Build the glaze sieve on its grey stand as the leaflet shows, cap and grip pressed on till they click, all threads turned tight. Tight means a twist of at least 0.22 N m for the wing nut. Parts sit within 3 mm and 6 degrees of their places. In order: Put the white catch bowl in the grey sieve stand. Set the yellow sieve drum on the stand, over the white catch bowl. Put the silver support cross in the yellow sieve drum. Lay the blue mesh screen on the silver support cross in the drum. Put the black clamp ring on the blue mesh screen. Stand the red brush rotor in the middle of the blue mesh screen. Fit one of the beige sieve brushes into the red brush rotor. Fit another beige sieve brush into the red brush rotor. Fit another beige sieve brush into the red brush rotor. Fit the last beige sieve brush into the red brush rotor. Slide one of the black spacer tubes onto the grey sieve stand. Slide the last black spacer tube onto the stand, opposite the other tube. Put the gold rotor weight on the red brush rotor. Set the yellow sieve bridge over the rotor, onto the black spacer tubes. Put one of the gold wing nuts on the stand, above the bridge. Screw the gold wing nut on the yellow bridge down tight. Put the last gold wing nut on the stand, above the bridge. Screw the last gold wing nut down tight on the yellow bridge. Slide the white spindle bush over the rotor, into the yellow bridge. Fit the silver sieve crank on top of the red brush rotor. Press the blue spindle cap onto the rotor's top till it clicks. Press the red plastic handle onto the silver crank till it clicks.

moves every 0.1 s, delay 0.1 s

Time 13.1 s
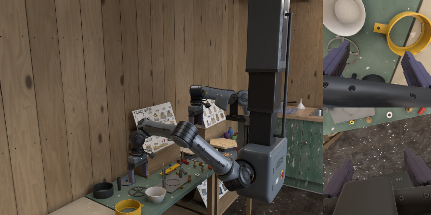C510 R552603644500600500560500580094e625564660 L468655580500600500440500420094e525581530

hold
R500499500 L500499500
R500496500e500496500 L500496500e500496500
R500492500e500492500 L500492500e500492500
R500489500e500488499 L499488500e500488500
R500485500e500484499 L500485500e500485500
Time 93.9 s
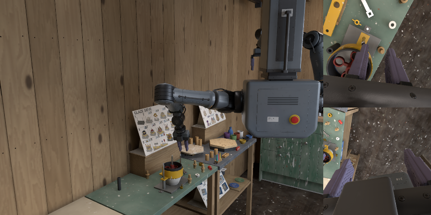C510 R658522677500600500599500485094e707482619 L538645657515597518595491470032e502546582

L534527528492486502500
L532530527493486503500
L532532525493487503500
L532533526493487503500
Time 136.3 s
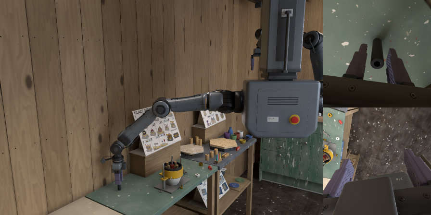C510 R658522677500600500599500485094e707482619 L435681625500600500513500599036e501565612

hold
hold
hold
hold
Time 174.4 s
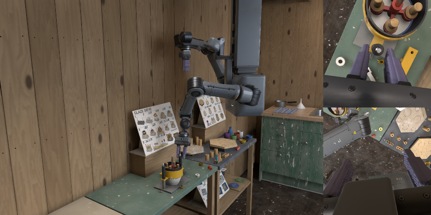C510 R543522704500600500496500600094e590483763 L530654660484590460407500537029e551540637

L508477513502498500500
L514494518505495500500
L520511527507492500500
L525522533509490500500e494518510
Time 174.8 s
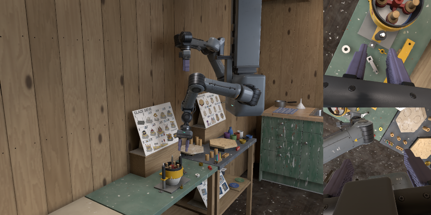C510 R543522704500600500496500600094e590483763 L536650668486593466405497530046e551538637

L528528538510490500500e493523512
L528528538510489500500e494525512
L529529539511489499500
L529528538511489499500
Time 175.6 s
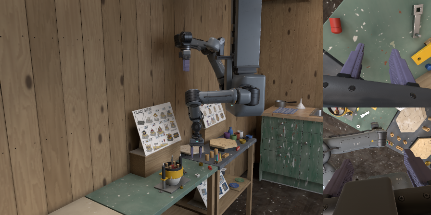C510 R543522704500600500496500600094e590483763 L562675701497600492400496496046e548564648

L521520529507492498500e502522512
L514514519505495498500e502515507
L507507509503497499500
hold
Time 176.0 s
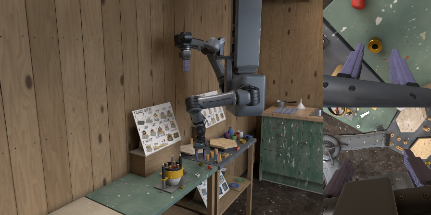C510 R543522704500600500496500600094e590483763 L569682710500600500401500486046e549571652

hold
hold
hold
L500508500
L501517500
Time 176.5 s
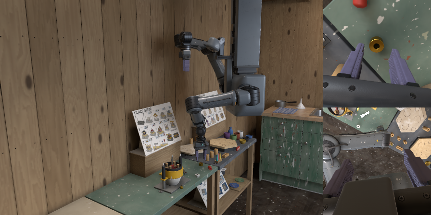C510 R543522704500600500496500600094e590483763 L569682710500600500401500486046e549572652

L501520500
L500518499
L500511500
hold
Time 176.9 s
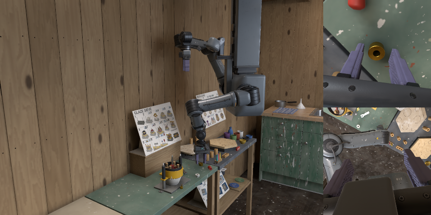C510 R543522704500600500496500600094e590483763 L569690709500600500401500486046e550577653

hold
L500500499500500500460
L500500499500500500460
L500500500500500500460
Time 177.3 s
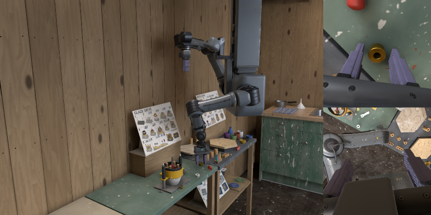C510 R543522704500600500496500600094e590483763 L569690709500600500401500486042e550577653

L500500500500500500460
L500500500500500500471
hold
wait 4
L499491499
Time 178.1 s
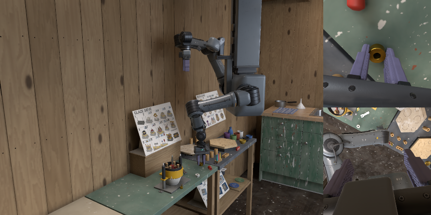C510 R543522704500600500496500600094e590483763 L569690709500600500401500486029e550577653

L497481496
L489473487e496477485
L483470477e496470473
L478469470e499470467
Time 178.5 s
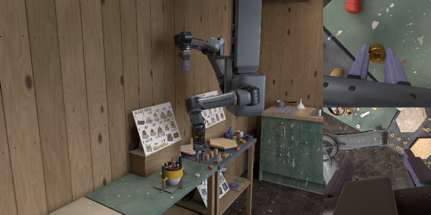C510 R543522704500600500496500600094e590483763 L564680704500600500401500486029e549568645

L477470467e502471463
L476471467e506471463
L476471467
L476471467
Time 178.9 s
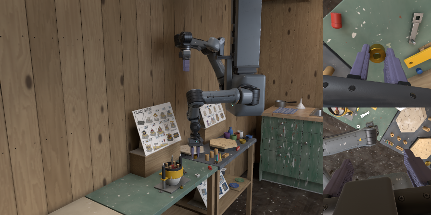C510 R543522704500600500496500600094e590483763 L554666690500600500401500486029e550555629

L475471466
L475470466
L476470466
L475471466e517477473
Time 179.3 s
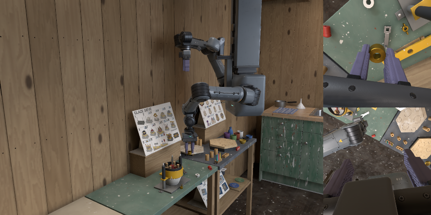C510 R543522704500600500496500600094e590483763 L542653675500600500401500486029e556545614

L474473466e517478477
L474475464e517482478
L473478463
L472482462
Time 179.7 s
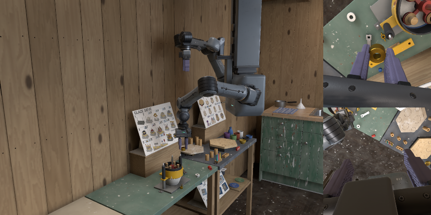C510 R543522704500600500496500600094e590482763 L530642659500600500401500486029e563537603

L472485462
L473487463
L475489466
L482497475
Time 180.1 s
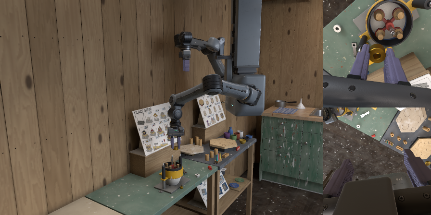C510 R543522704500600500496500600094e590482763 L518636644500600500401500486029e568535598

L488503484e501509495
L494504492
hold
hold
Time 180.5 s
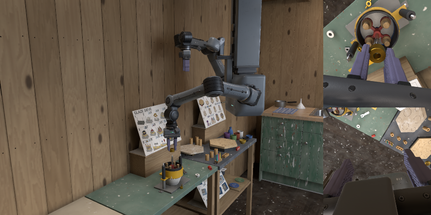C510 R543522704500600500496500600094e590483763 L515637639500600500401500486029e568538597

hold
L501506500
L501513500
L501518500
L500518500
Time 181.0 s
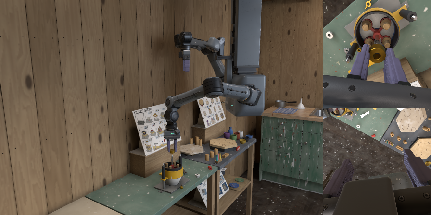C510 R543522704500600500496500600094e590483763 L515641639500600500401500486029e567540597

L500514500
L499508500
L500503500
L500501500
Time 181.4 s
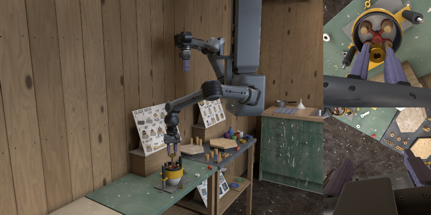C510 R543522704500600500496500600094e590483763 L515646639500600500401500486029e566543597

hold
hold
L500507500
L500515500
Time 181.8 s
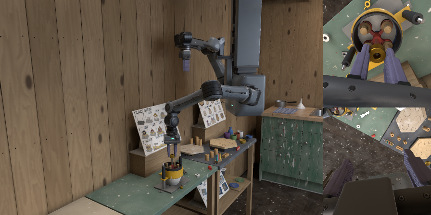C510 R543522704500600500496500600094e590482763 L515648639500600500401500486029e566544598

L500522500
L500524500
L500519500
L500512500500500501500
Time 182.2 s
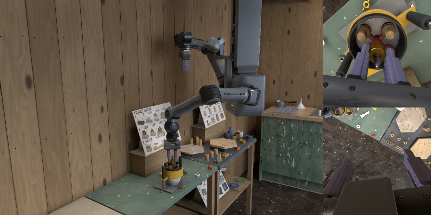C510 R543522704500600500496500600094e590483763 L515657639500600500401500486029e564549599

L500506500
Le499497502
hold
hold
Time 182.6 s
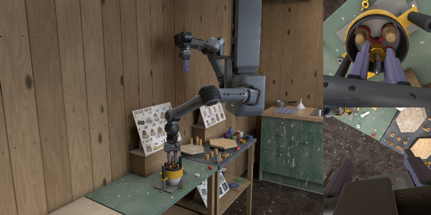C510 R543522704500600500496500600094e590483763 L515659639499600500401499486029e564549599

L500501500500500500510
hold
hold
hold
hold
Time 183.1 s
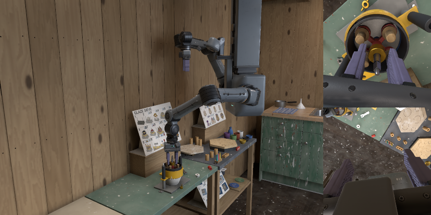C510 R543522704500600500496500600094e590483763 L515659639499600500401499486039e563549599

hold
L500490500
L500479501500501500509
L499468503500502500500
L500464506500503500500
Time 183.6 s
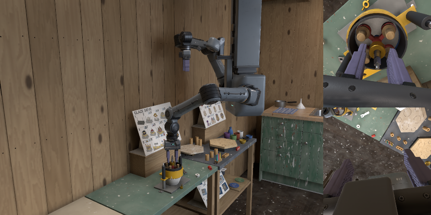C510 R543522704500600500496500600094e590483763 L515653639499600500401499487039e565545598

L499473510500505500500
L499488514500507499500
L499503521499510499500
L498513528500513500500e485503521
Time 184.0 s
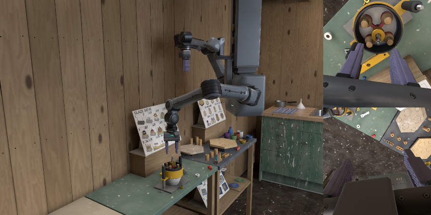C510 R543522704500600500496500600094e590483763 L515643645500600500400500496048e563541602

L497521534500516500500e482507526
L498526535500517500500e481512529
L497531536500517500500
L497535536500518500500
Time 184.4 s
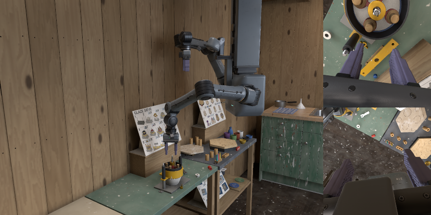C510 R543522704500600500496500600094e590483763 L514653659500600500402500521048e556546615

L497536536500518501500
L498537535500517501500
L498537535500517500500
L497535534501516500500
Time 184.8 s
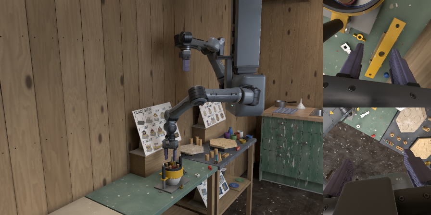C510 R543522704500600500496500600094e590483763 L513670675500600499411500546048e550557631

L498527526501512500500
L499518517500508501500e498516517
L499508509500504501500e500511506
hold
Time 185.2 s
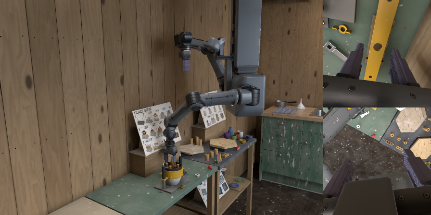C510 R543522704500600500496500600094e590483763 L513680686500600500420500560048e549565639

hold
hold
L500509499
L501518499
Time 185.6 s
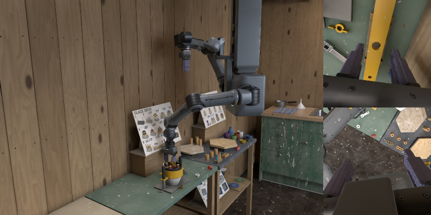C510 R543522704500600500496500600094e590483763 L513681686499600500420499561048e549566639

L502521500
L500518500500501500500
L500511499
hold
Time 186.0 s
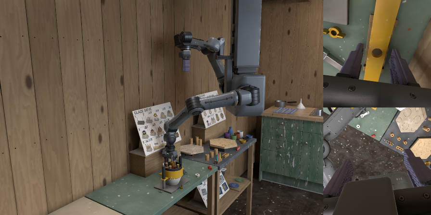C510 R543522704500600500496500600094e590483763 L513689685500600500421500561048e549572641

hold
L499499500500499500460
L500500500500499500460
L500500500500500500460
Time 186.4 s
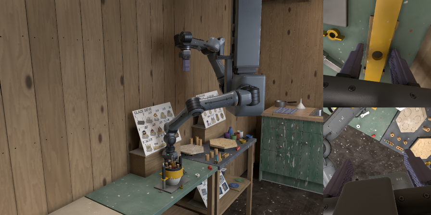C510 R543522704500600500496500600094e590483763 L513689685500600500420500561048e549572641

hold
hold
L500500500500500500466
hold
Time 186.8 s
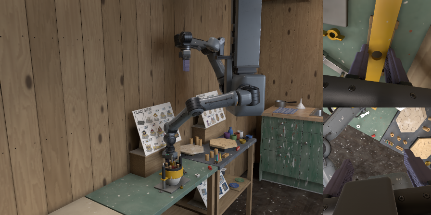C510 R543522704500600500496500600094e590483763 L513689685500600500421500561031e549572641

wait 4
L500491500
L500481498
L500469492
L501460488
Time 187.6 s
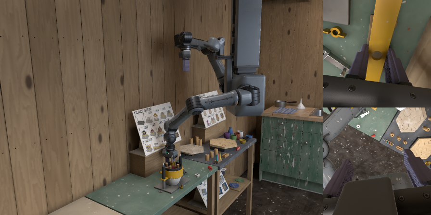C510 R543522704500600500496500600094e590483763 L513684684500600500421500561031e549566637

L501454484e503464477
L501454481
L502457477
L502459473
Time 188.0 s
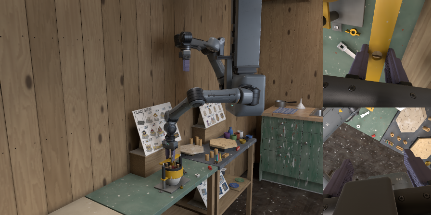C510 R543522704500600500496500600094e590483763 L513664677499600500421499561031e551551626

L502463469
L503467464
L503472460e518478470
L503476458e519482471
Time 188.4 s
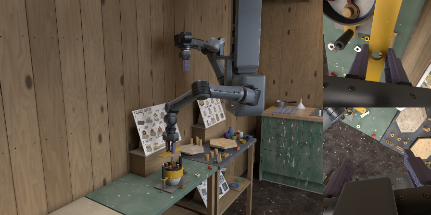C510 R543522704500600500496500600094e590483763 L514648662500600500421499561031e558541612

L503484456e519494470
L503492456500499500500e520503468
L502498465e515505477
L502501477
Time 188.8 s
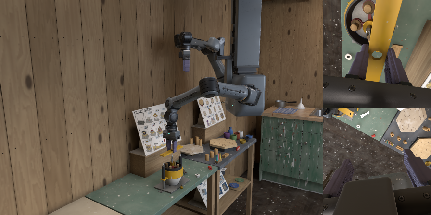C510 R543522704500600500496500600094e590482763 L515642643500600501420499560031e566540599

L501501489
L500500496
hold
hold
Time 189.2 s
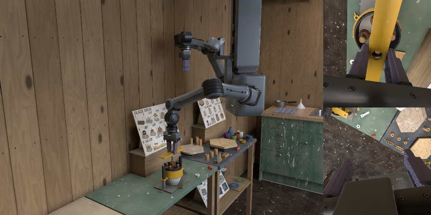C510 R543522704500600500496500600094e590483763 L515642639500600500420500560031e567540597

L499507500
L499513500
L500516500
L500516500
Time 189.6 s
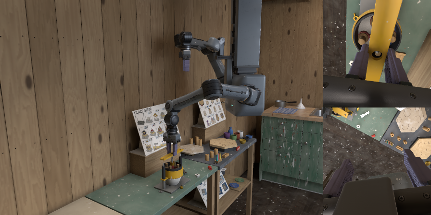C510 R543522704500600500496500600094e590483763 L515646639500600500420500560031e566543598

L501513500
L500508500
hold
L500501500
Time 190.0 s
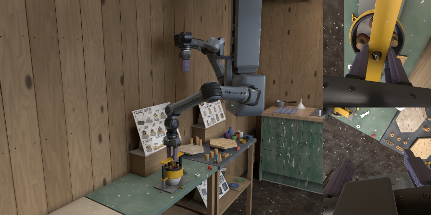C510 R543522704500600500496500600094e590483763 L515651639500600500420500560031e565545598

hold
hold
L500504500
L500507500
L500509500
